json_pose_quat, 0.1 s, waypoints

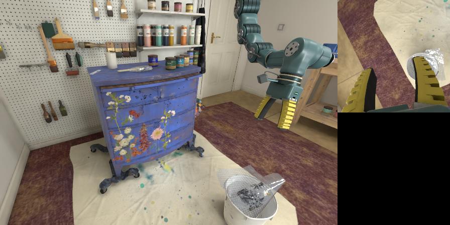R 360 452 843, 32 7 -94, -25 -95 -16, 70. Base. Camera 881 661 1119, -45 -76 -47, -86 51 1
{"arm": {"position": [0.360, 0.452, 0.843], "rotation": [0.061, -0.976, 0.139, -0.157], "gripper": 0.070}, "base": [0.000, 0.000, 0.000]}

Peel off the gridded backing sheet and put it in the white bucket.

{"arm": {"position": [0.352, 0.449, 0.841], "rotation": [0.057, -0.975, 0.142, -0.163]}}
